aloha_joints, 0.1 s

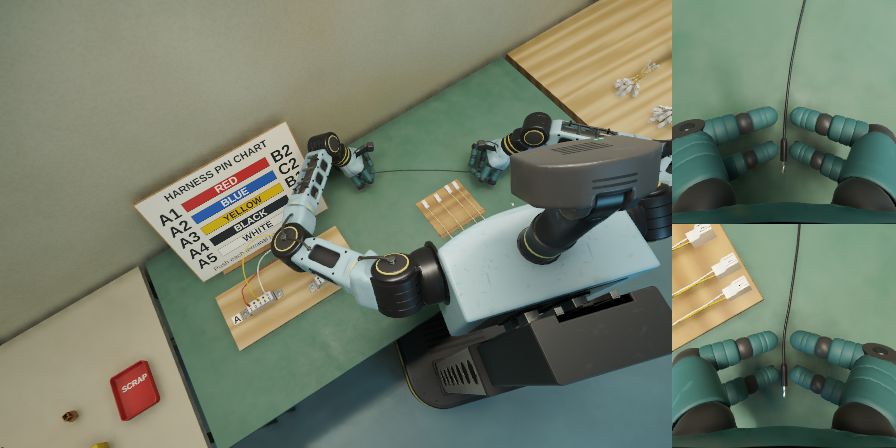R joints 35 59 -57 118 75 -58 61, 413 -126 6, 13 51 -85, 97 -24 0, 9, tips 19 -12 109, 19 13 109, -19 13 109, -19 -13 109. L joints 53 46 -63 81 96 -73 19, 509 168 6, -5 -53 -85, -100 9 0, 9, tips 19 12 109, 19 -13 109, -19 -13 109, -19 13 109. Torso joints 638. Base. Camera -88 310 1056, 40 0 -92, -26 -96 -12
[0.925, 0.801, -1.098, 1.421, 1.673, -1.270, 0.337, 0.08, 0.019, 0.012, 0.109, 0.019, -0.013, 0.109, -0.019, -0.013, 0.109, -0.019, 0.013, 0.109, 0.605, 1.038, -0.990, 2.059, 1.305, -1.019, 1.057, 0.08, 0.019, -0.012, 0.109, 0.019, 0.013, 0.109, -0.019, 0.013, 0.109, -0.019, -0.013, 0.109, 0.638, 0.000, 0.000, 0.000]

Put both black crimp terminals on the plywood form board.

[0.925, 0.803, -1.096, 1.424, 1.675, -1.271, 0.337, 0.01, 0.019, 0.008, 0.109, 0.019, -0.008, 0.109, -0.019, -0.008, 0.109, -0.019, 0.008, 0.109, 0.605, 1.040, -0.987, 2.062, 1.307, -1.018, 1.058, 0.01, 0.019, -0.008, 0.109, 0.019, 0.008, 0.109, -0.019, 0.009, 0.109, -0.019, -0.008, 0.109, 0.638, 0.000, 0.000, 0.000]
